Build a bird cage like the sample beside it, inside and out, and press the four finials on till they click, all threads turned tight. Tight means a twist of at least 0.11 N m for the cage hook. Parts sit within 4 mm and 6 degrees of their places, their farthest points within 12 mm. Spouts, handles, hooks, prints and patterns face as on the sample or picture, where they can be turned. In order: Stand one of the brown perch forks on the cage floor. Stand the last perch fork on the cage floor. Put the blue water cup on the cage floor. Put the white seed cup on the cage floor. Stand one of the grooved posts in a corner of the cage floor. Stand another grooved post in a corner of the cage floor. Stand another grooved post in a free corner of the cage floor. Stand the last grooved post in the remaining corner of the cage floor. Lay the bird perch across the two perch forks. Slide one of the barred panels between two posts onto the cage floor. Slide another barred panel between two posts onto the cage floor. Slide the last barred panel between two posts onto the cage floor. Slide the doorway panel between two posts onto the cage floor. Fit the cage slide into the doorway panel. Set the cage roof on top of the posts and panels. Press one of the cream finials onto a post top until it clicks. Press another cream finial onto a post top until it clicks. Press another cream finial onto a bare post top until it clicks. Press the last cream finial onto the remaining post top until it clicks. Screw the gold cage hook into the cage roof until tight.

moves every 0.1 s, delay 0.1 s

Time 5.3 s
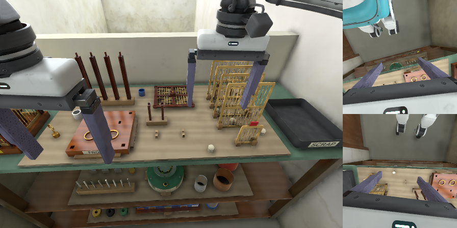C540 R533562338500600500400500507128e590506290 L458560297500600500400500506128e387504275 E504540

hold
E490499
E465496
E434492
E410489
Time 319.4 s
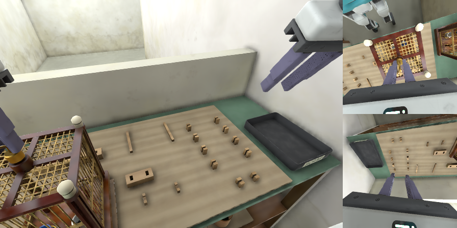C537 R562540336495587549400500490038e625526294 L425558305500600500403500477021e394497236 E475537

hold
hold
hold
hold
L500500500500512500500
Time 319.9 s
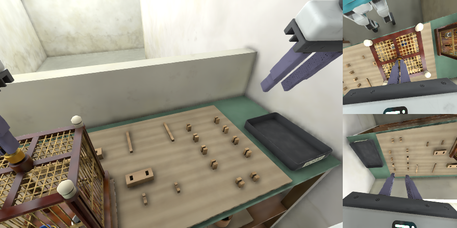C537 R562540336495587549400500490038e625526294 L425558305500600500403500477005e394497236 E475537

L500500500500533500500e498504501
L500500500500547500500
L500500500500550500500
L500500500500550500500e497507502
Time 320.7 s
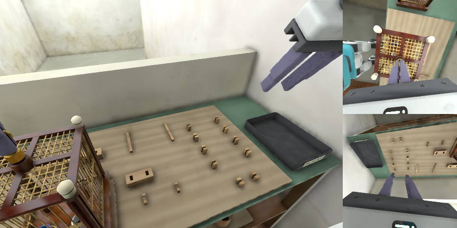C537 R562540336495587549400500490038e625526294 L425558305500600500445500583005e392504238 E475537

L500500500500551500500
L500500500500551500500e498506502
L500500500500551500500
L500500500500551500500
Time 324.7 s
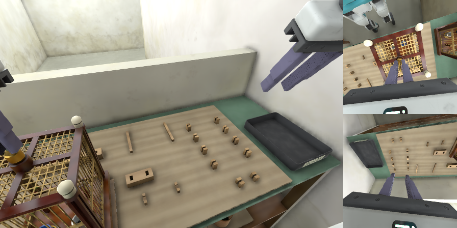C537 R562540336495587549400500490038e625526294 L425558305500600500403500478014e394497236 E475537

hold
hold
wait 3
L500500500500521500500
L500500500500543500500e497507502
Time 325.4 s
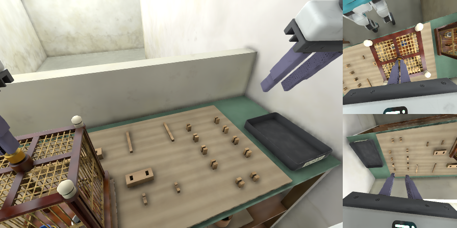C537 R562540336495587549400500490038e625526294 L425558305500600500403500478005e394497236 E475537

L499500500500550500500
L500500500500551500500
L500500500500551500500e497507503
L500500500500551500500
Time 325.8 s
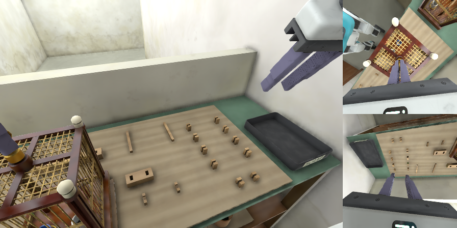C537 R562540336495587549400500490038e625526294 L425558305500600500412500547005e393501237 E475537

L500500500500551500500
L500500500500551501500e498507503
L500500500500551501500
L500500500500551500500e498506502
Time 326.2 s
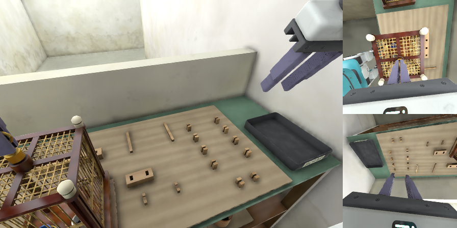C537 R562540336495587549400500490038e625526294 L425558305500600500471500596005e391505239 E475537

L500500500500551500500
L500500500500551501500
L500500500500551501500e499506502
L500500500500551500500
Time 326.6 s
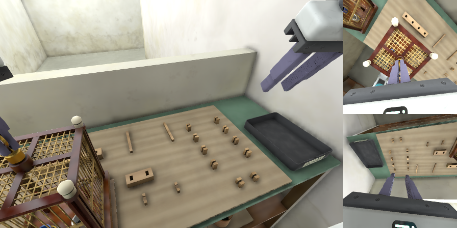C537 R562540336495587549400500490038e625526294 L425559305500600500539500592005e391508240 E475537

L500500500500551500500
L500500500500547500540e499504501
L500500500501529500540
L500500500501510500540
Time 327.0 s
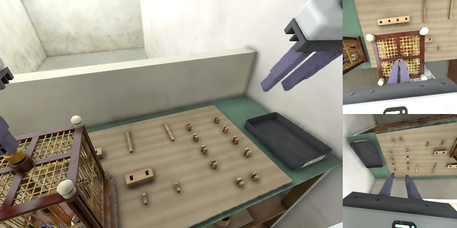C537 R562540336495587549400500490038e625526294 L425558305500600500595500531005e390511241 E475537

L500500500500501500540
L500500500500499500535
hold
L500500500500497500500
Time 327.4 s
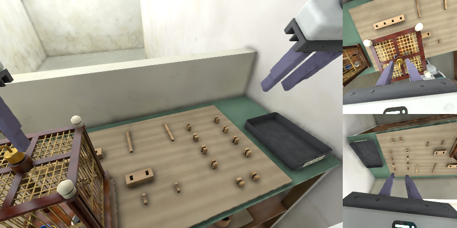C537 R562540336495587549400500490038e625526294 L425558305500600500597500523048e390511241 E475537

L500500500500479500500
L500500500500459500500
L500500500500450500500e501492497
L500500500500449500500
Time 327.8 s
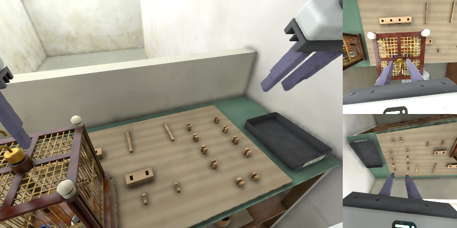C537 R562540336495587549400500490038e625526294 L425558305500600500585500553048e390510241 E475537

L500500500500449500500
L500500500500449500500e502492497
L500500500500449500500
L501500500500449500500
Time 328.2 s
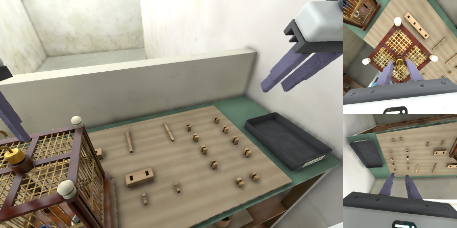C537 R562540336495587549400500490038e625526294 L425559305500600500522500597048e391507239 E475537

L500500500500449500500e503491497
L500500500500450500500
L500499500500450500500
L500500500500449500500e504491497
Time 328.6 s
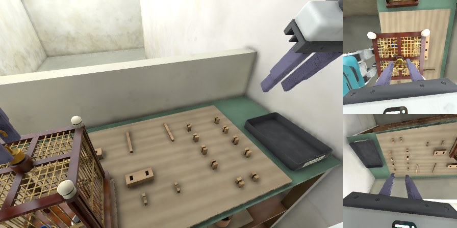C537 R562540336495587549400500490038e625526294 L425559305500600500447500585048e392504238 E475537

L500500500500449500500
L500500500500449500500
L501500500500449500500e504490497
L500500500500449500500
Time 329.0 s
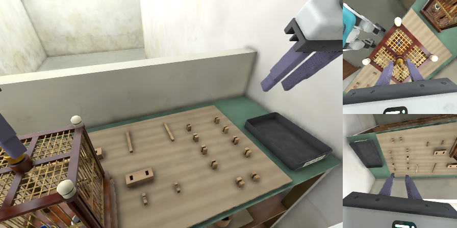C537 R562540336495587549400500490038e625526294 L425558305500600500403500523048e393500237 E475537

L500500500500449500500e505490496
L500500500500450500500
L500499500500450500500e505490496
L500500500501449500500
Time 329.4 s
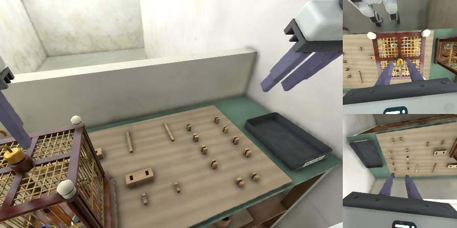C537 R562540336495587549400500490038e625526294 L425558305500600500415499447048e396495236 E475537

L500500500501449500500e506489496
L500500500500449499500
L500500500500449499500e508489497
L500500500500453500500
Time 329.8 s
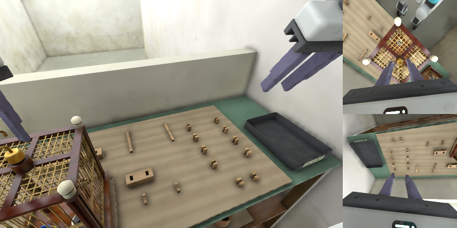C537 R562540336495587549400500490038e625526294 L425559305500600500478500403048e398491235 E475537

L500499500500471500500
L500500500
hold
L500500500500500500460
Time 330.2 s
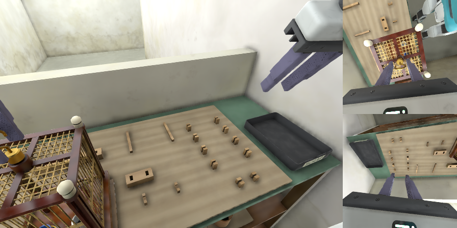C537 R562540336495587549400500490038e625526294 L425558305500600500523500403048e400488234 E475537

L500500500500500500460
L500500500500500500460
hold
L500500500500500500460
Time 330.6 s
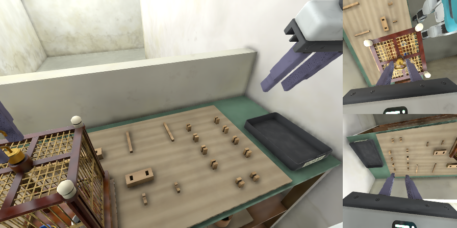C537 R562540336495587549400500490038e625526294 L425558305500600500523500403036e400488234 E475537

L500500500500501500490
L500500500500501500490
L500500500500500500490
hold
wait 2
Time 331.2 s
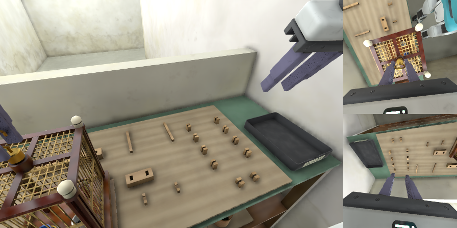C537 R562540336495587549400500490038e625526294 L425558305500600500523500403035e400488234 E475537

hold
L500500500500522500500
L500500500500543500500e494508502
L500500500500550500500
L500500500500551500500
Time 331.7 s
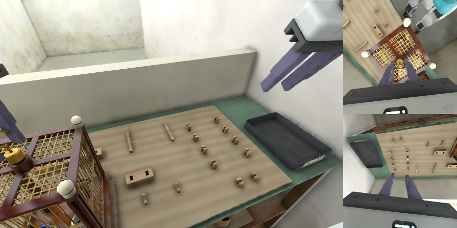C537 R562540336495587549400500490038e625526294 L425558305500600500480500402035e399490234 E475537

L500500500500551500500e494509502
L500500500500551500500
L501500500500551500500
L500500500500551500500e495509503
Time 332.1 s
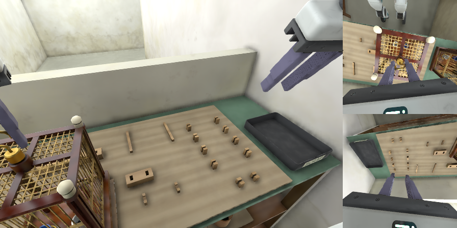C537 R562540336495587549400500490038e625526294 L425558305500600500417500445035e396495235 E475537

L500500500500551500500
L500500500500550500500
L500500500500550500500e497508503
L500500500500551500500
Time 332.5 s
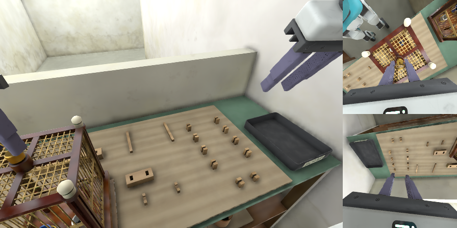C537 R562540336495587549400500490038e625526294 L425558305500600500402500519035e393500237 E475537

L500500500500551500500
L500499500500551500500e498506503
L500499500500551500500
L501500500500551500500
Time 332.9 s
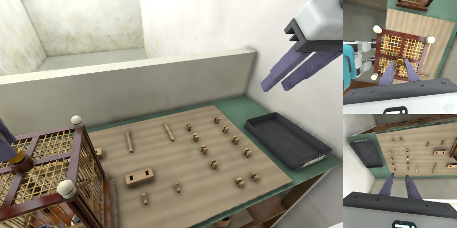C537 R562540336495587549400500490038e625526294 L425558305500600500445500583035e392503238 E475537

L500500500500551500500e498506502
L500499500500551500500
L500499500500551500500
L500500500500551500500e498506502
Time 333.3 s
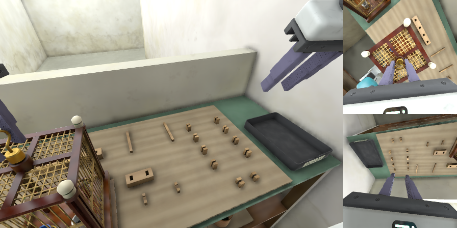C537 R562540336495587549400500490038e625526294 L425558305500600500520500598035e391506239 E475537

L500499500500551500500
L500499499500551500500
L500499500500550500500e499506502
L501499500500547500513
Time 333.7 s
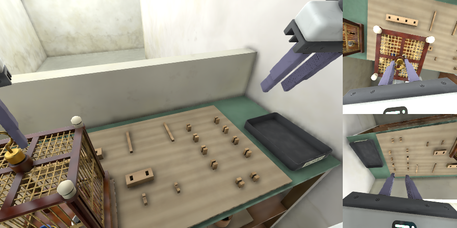C537 R562540336495587549400500490038e625526294 L425559305500600500583500555035e390510241 E475537

L501499500500529500500
L500499500500510500500
hold
hold
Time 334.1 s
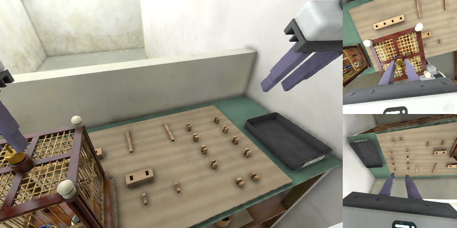C537 R562540336495587549400500490038e625526294 L425559305500600500597500522035e390512241 E475537

hold
L500501500500496500500
L500501500500478500500
L500500500500459500500e501493497
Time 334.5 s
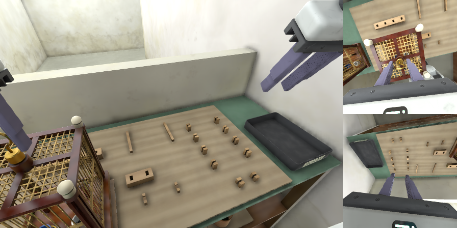C537 R562540336495587549400500490038e625526294 L425558305500600500596500529048e390511241 E475537

L500500500500451500500
L500500500500449500500e501493496
L500500500500449500500
L500499500500449500500e502492497
